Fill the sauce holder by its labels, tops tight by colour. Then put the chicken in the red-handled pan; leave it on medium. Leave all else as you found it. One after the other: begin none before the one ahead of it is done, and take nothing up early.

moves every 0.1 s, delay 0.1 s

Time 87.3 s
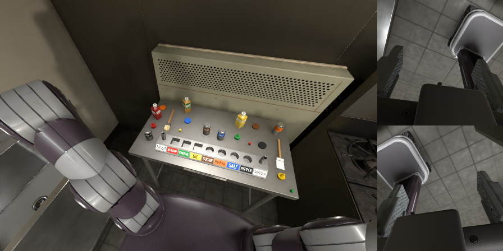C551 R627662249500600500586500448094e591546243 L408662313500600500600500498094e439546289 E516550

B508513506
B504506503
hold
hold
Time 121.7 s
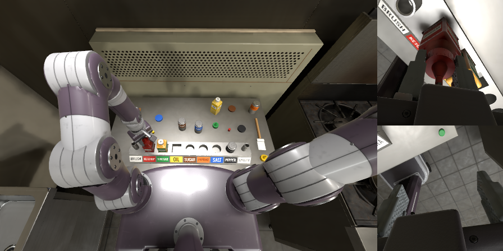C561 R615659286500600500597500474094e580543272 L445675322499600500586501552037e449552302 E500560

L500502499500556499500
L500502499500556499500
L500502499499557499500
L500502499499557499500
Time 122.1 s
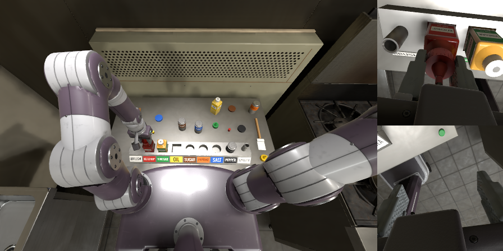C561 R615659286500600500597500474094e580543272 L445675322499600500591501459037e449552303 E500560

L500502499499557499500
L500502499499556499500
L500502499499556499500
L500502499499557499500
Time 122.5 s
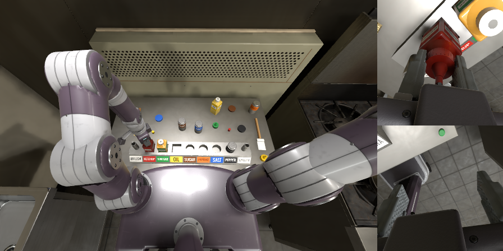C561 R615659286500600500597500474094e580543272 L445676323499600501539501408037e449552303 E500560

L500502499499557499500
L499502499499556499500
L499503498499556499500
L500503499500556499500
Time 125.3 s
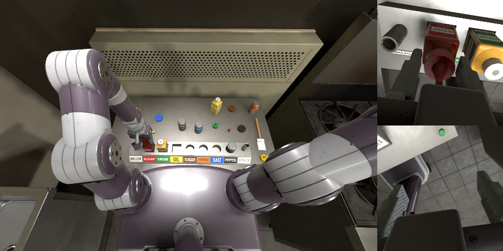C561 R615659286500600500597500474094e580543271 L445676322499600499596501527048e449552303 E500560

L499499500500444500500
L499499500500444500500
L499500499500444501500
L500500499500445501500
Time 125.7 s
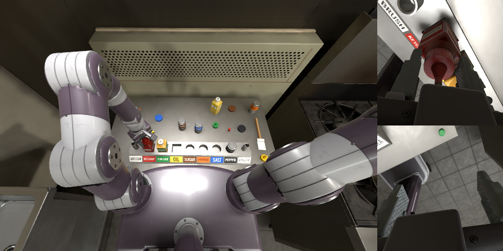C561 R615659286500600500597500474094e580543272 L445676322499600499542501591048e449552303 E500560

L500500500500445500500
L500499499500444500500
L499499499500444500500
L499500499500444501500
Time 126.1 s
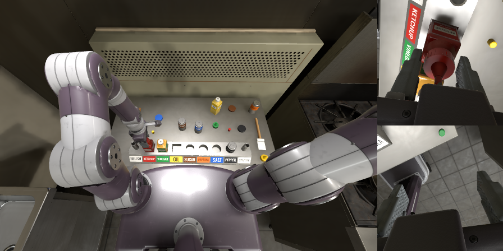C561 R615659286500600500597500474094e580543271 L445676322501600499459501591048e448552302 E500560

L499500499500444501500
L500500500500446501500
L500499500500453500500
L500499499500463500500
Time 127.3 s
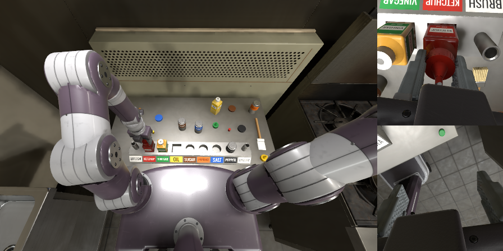C561 R615659286500600500597500474094e580543271 L445676322501600500403501526037e448552303 E500560

L499500499500544500500
L499501500500552500500
L499501500500555500500
L499501499500556499500
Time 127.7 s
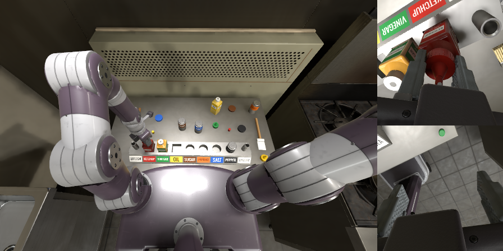C561 R615659286500600500597500474094e580543272 L445676322500600499438501578037e448553303 E500560

L499500499500556499500
L499501499500555499500
L500501500500555499500
L500501500500556499500
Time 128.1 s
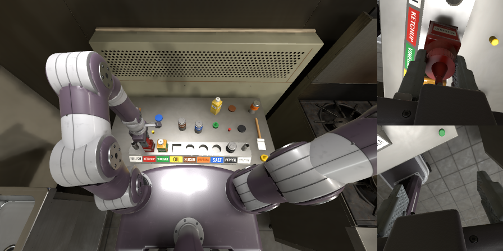C561 R615659286500600500597500474094e580543272 L445676322499600499529501596037e449553303 E500560

L499501500500556499500
L499501500500556499500
L500501500500556499500
L500501500500555499500
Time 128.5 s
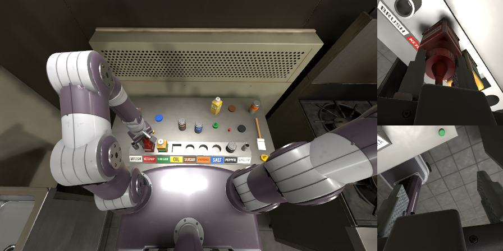C561 R615659286500600500597500474094e580543272 L445676322499600500586501550037e449553304 E500560

L500501500500555499500
L500501500499556499500
L500501500499556499500
L500501500500556499500
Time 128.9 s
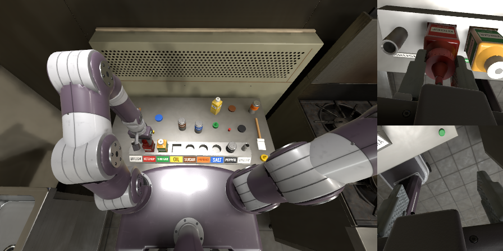C561 R615659286500600500597500474094e580543272 L445676322499600500591501458037e449552304 E500560

L500501499500556499500
L500501499500555499500
L500501500499555499500
L500501500499556499500
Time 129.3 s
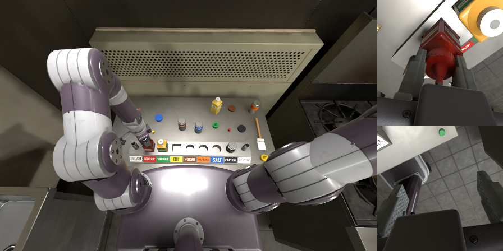C561 R615659286500600500597500474094e580543272 L445677322499600501538501408037e448552305 E500560

L500501499500556499500
L500501498500556499500
L500501499500556500500
L500501499499554500500
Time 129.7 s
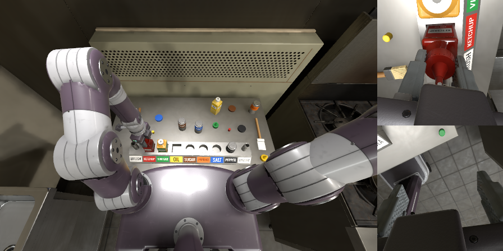C561 R615659286500600500597500474094e580543272 L445677322500600501446501416037e448552305 E500560

L500501499499547500500
L500501499500538499500
L499501499500522499500
hold
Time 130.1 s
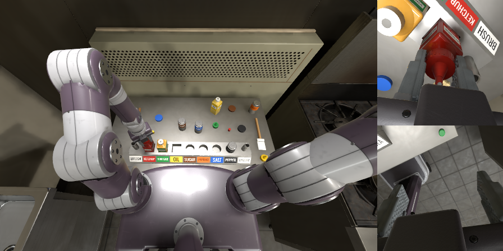C561 R615659286500600500597500474094e580543272 L445677322501600500410501456037e448553305 E500560

hold
hold
L500500499499500500511
L500500499499497500500
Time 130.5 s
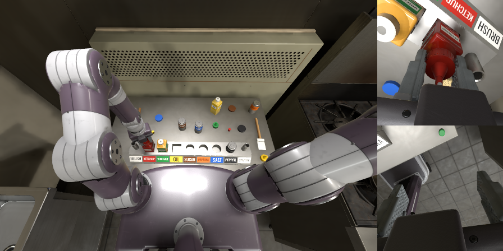C561 R615659286500600500597500474094e580543272 L445677322501600500409501459038e448553305 E500560

L500499499500485500500
Re501500500 L499499500500472501500e501500497
L499500500500461501500
L499499500500453500500
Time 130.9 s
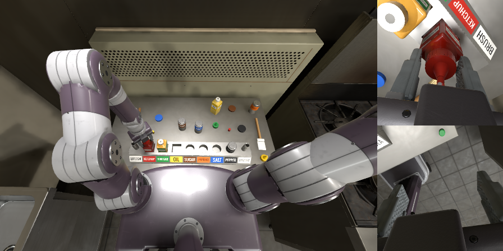C561 R615658286500600500597500474094e580542272 L445677322500600500438500421048e448552304 E500560

L499499499500450500500
L499500499500450501500
L500500500500450501500
L500499500500451500500
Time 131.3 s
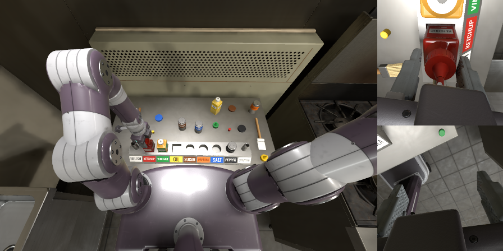C561 R615658286500600500597500474094e580542272 L445677322500600500501500400048e448552305 E500560

L499499499500457500500
L499500499500466500460
L499501500500480500460
L499501500500496500460
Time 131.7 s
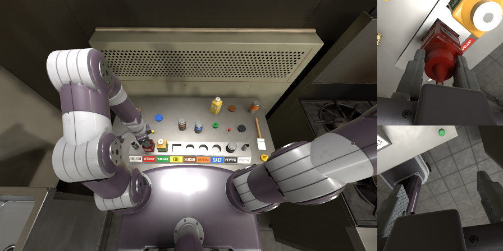C561 R615659286500600500597500474094e580542272 L445677322500600500550501413037e448552305 E500560

L499501499500513500500
L499501499500528500500
L499501500500540500500
L499501500500548499500
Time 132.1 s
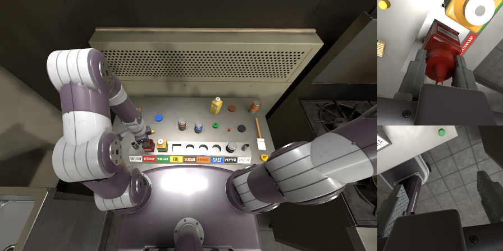C561 R615659286500600500597500474094e580542272 L445677322500600501506501400037e448552305 E500560

L500501499500551499500
L500501499500552500500
L500501500500552500500
L500501500500550499500
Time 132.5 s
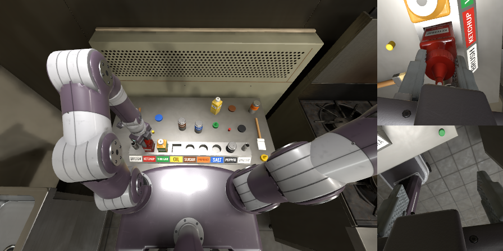C561 R615659286500600500597500474094e580542272 L445677322500600500435500424037e448553305 E500560

L500501500500545499500
L500501500500536499500
L500500501500522500500
L500500501
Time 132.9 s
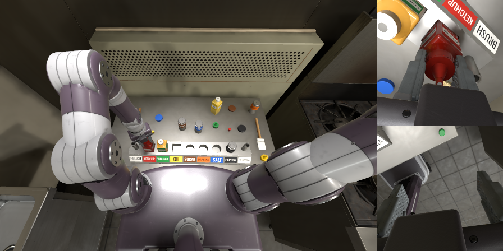C561 R615658286500600500597500474094e580542272 L445677322500600499411500455037e448553304 E500560

hold
hold
R499501509500500499476 L500501501501503500513
R499504520501501499500
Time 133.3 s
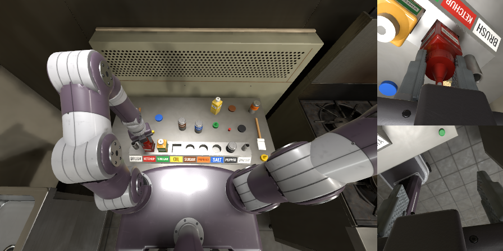C561 R615659288501600500597499475074e580543273 L445677322500600500410500456050e448553305 E500560

R498508536502501498500 L500500500
R497510550502502497500 L500497500
R496511558503502497500 L499491500
R496512561505502497500 L496484500500498499500
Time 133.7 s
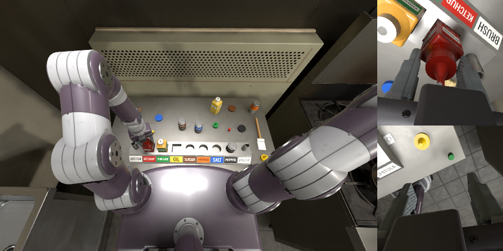C561 R614664311505600503596496472070e582547283 L445675322500600500409500458049e448552303 E500560

R496512562506503497500 L483479502500486500500
R495511562506503498500 L469479504499473500500
R494510562506503498500 L462481501499464500500
R494511562506504499500 L461485497499459501500
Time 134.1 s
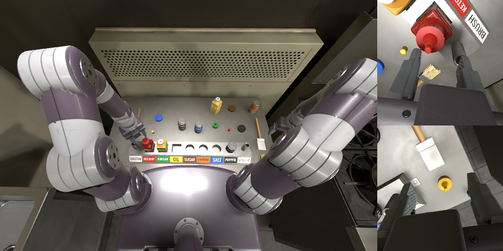C561 R612669335508599509594495467070e582555299 L434667323501600500430501429049e442546296 E500560

R495511562506503499500 L464488492499457501500
R496510562506503499500 L467489489500456501500
R495510562507503499500 L470491486500456501500
R495509562507503499500 L471493484499456501500
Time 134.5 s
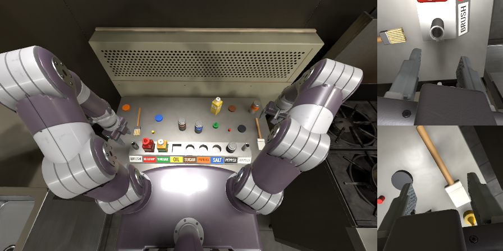C561 R609675365510598516592497461070e581566313 L418662318501600501496501400049e436544290 E500560

R494508560506502500500 L472494483499456501500
R494507556506501500500 L473494482499456501500
R496505542505501500500 L475495480499456501500
R497502526504501500500 L476496479499456500500
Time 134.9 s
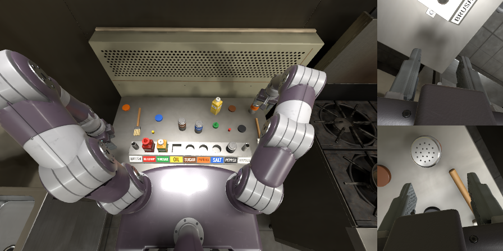C561 R607678385510597521591499459070e579578323 L409660311500600500552500415049e432543284 E500560

R498499512 L476496477499457500500
L475497475499457501500
L475498473499456501500
L475498471499456501500
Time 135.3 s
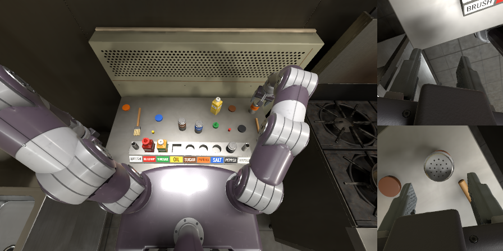C561 R606678389510597523591500459070e579580324 L398658301500600500594500465049e427542279 E500560

L475498468499458501500
L475498467499461500500
L480499472499471500500
L487500479499483501500
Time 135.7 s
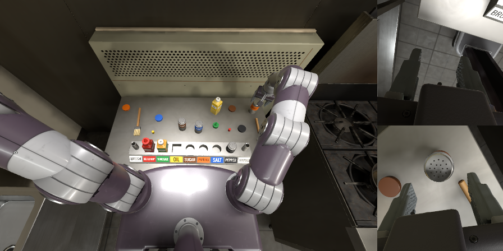C561 R606678389510597523591500459070e579580324 L388658287501600500598499522049e423543273 E500560

L494500489499492501500
hold
hold
L500499498500500500500
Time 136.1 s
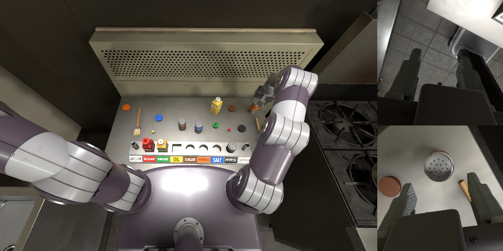C561 R606678389510597523591500459070e579580324 L387658285500600499597500526049e422543272 E500560

hold
hold
L500500499
hold
hold
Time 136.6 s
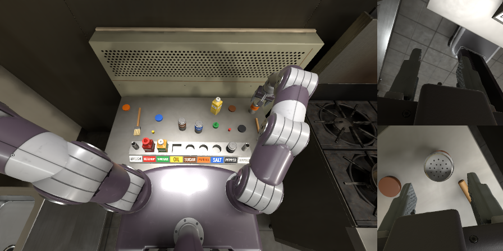C561 R606678389510597523591500459070e579580324 L387658285500600500596500526049e422543272 E500560

R500498499
hold
hold
hold
R501508501
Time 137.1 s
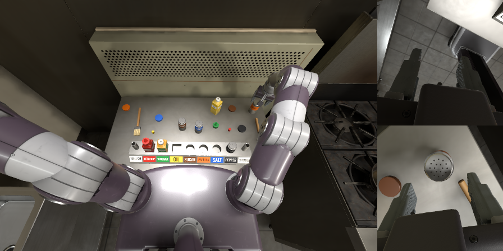C561 R606678389510597524591500459070e579580324 L387658285500600500596500526049e422543272 E500560

R502517504
R504524508
R505527510501499499500
R504522507
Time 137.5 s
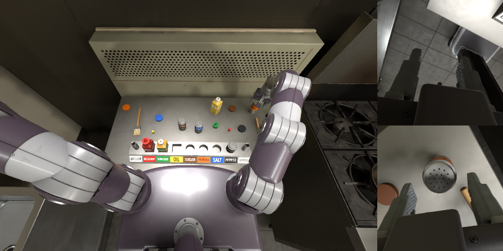C561 R608688392511597523591500460070e580590328 L387658285500600500596500526049e422543272 E500560

R502514504501500500460
R501506501500500500460
R501500499500500500460
R500499499501500500490
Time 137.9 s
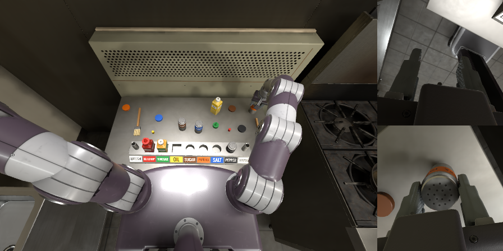C561 R608692393510597523592500460047e581594329 L387658285500600500596500526049e422543271 E500560

R500498499501500500490
R498492497500500500490
R492486493
R477483481499501501500
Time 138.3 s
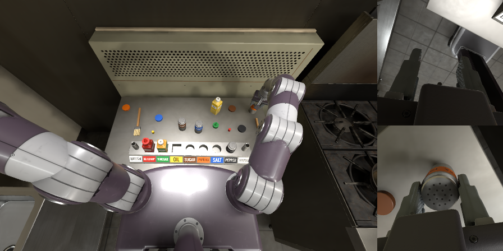C561 R605688391510597524591500459047e579590327 L387658285500600499596500526049e422543271 E500560

R463483469499502502500
R455483463499503503500
R452485460498503504500
R451487459498503504500
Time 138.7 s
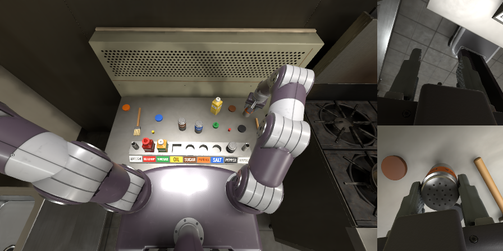C561 R589682377508597523590503456047e571573322 L387658285500600500596500526049e422543272 E500560

R451488460498503504500
R451488460497503504500
R451489459497503504500
R451490459498504504500
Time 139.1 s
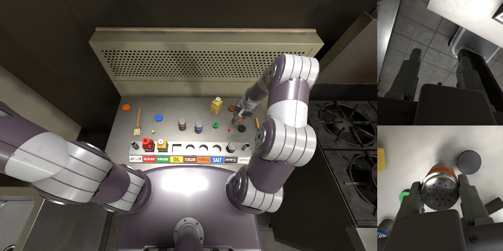C561 R565677357504598520587506451047e560560314 L387658285500600499596500526049e422543272 E500560

R451491459498504504500
R451493458498504503500
R452495459498503502500
R456497462498503498500
